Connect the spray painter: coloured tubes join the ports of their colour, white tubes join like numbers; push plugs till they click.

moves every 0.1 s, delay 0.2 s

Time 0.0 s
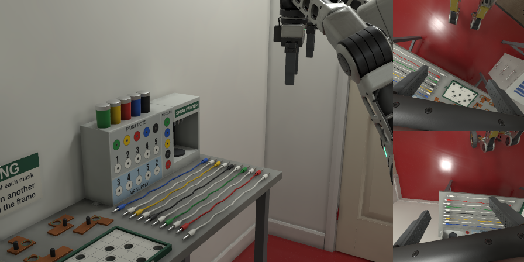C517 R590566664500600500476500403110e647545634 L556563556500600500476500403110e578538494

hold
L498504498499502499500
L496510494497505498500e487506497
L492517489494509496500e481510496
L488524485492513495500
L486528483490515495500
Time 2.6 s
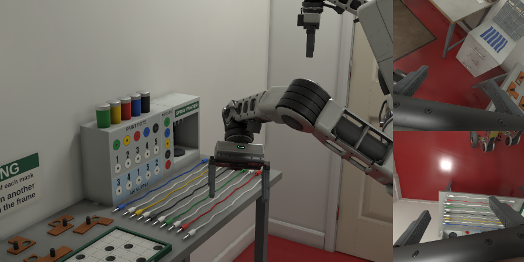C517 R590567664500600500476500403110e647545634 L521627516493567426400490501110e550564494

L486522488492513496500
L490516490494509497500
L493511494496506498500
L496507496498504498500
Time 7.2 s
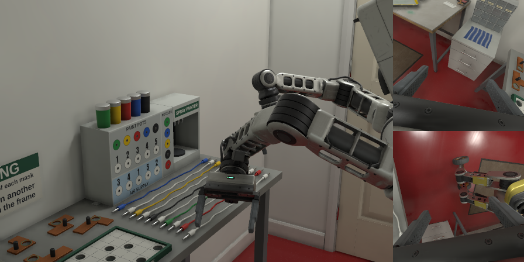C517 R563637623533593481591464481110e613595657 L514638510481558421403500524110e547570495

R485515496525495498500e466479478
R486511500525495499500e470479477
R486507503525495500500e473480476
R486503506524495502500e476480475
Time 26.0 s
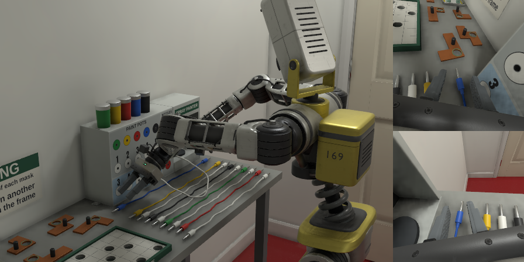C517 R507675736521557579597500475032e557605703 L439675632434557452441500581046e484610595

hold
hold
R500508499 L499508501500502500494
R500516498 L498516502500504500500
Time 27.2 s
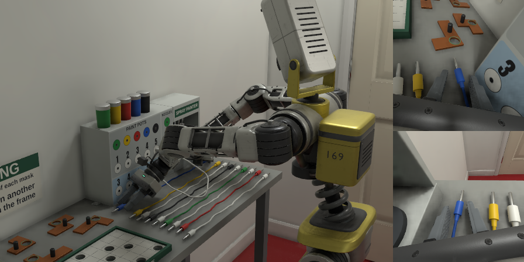C517 R507684736520557580597500475032e554612701 L439685633432557455445500583040e487616597

hold
hold
hold
hold
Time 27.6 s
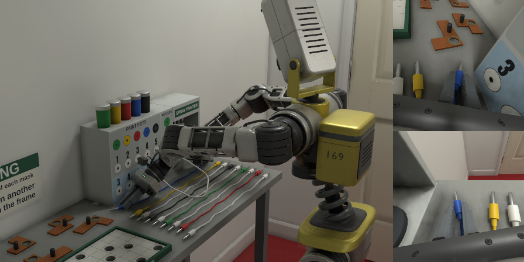C517 R507684736520557579597500475014e554612701 L439684633431557455445500584013e486616596

hold
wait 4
R505489498 L505490497
R511479493 L512479492
R521473485 L524472484
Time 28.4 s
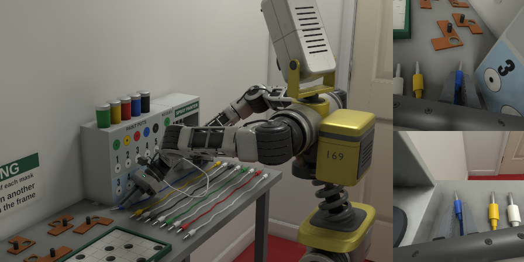C517 R508683735520557579597500475014e555611702 L440683633431557455446500584013e486615596

R530475477 L537474477500501500500
R535478473500500501500 L544478474500502500500
R536482471500499501500e518482512 L546482473500503500500e491481484
R535485471501497502500e517484510 L547484474499505500500e497475493
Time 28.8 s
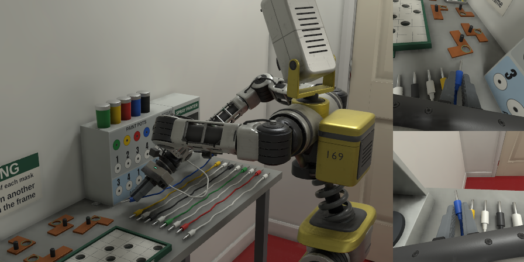C517 R521672725519558580597501476014e563602709 L456672623430558458448499585013e479605586

R533486471501494504500e516487508 L547484475499508500500e501470499
R530485471501491506500 L546482478500511500500e506464504
R525483472501488508500 L543480481500514500500e511462509
R515482475501486510500 L537480489499516500500e515463513
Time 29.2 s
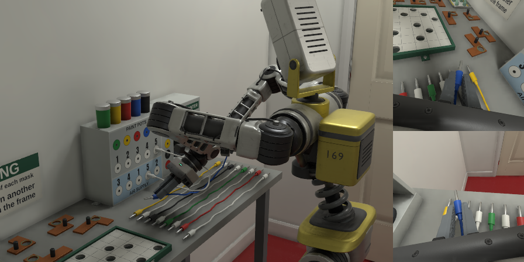C517 R534665713505557582599509487014e571595713 L475664613424557469461499592013e479592585

R504481479501485512500 L529480497499516500500e515468511
R494481483500485512500 L521478505499516500500
R487479486499485513500 L515477512499516500500
R480478488498485513500 L510476520500516500500
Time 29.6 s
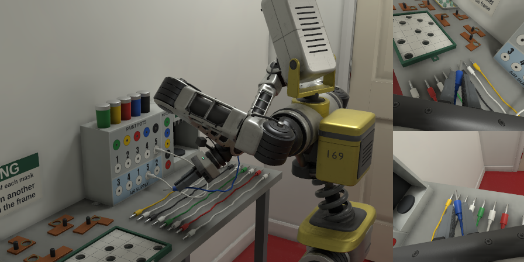C517 R536658705481556581597524506014e577591715 L486656612419557485481500598013e485579588

R476478489498486513500 L507476525500515500500
R472478490497486514500 L504476529500514500500
R470478491496486514500 L501477532500514500500
R470480491495486513500 L499479534500514500500
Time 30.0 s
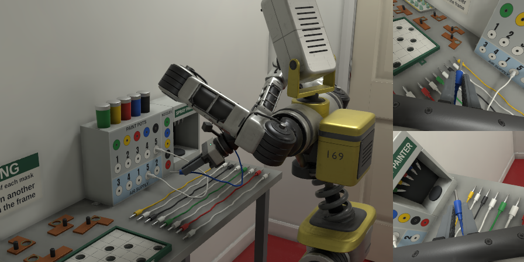C517 R526649700454552572587543525014e582586716 L489646622418557503503500600013e488571587

R471483491495485512500e521503506 L498481535500513500500
R473485491494485512500e524511508 L497484535500512500500
R475487492494485512500 L497486535501512500500
R477489492493485512500 L496489534501511500500e498501498
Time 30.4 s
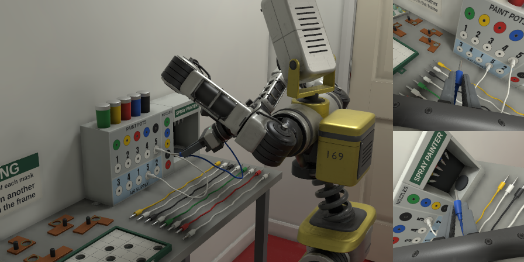C517 R512640696429545554569562539014e591587719 L488637639420557520524501597013e490566585

R478491492493485510500 L494491534500511500500
R480493494493484509500 L492493533500511500500
R481495496492483509500 L490493532500511500500
R483498500492483507500 L484495529500511500500
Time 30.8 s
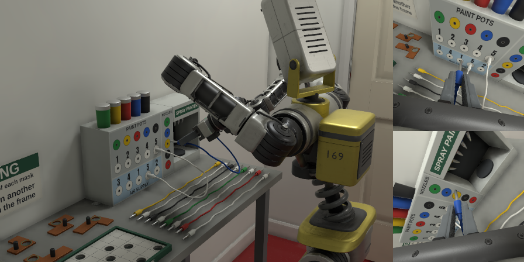C517 R503636693413538531549575545014e600590721 L486633653425557532540500592013e489566585

R483502506494483505500 L478498527500511500500
R479512512496486504500 L471502525501509500500
R475520515497489502500 L467505524501507500500
R474519506 L472506518
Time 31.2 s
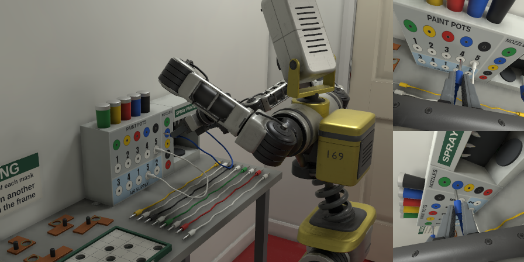C517 R496638696406533510534581548013e608595722 L477632663429557542551500586013e487569583

R475512495 L482505511
R481506491 L490503506
R487502494 L494501504
R493500498 L497500502
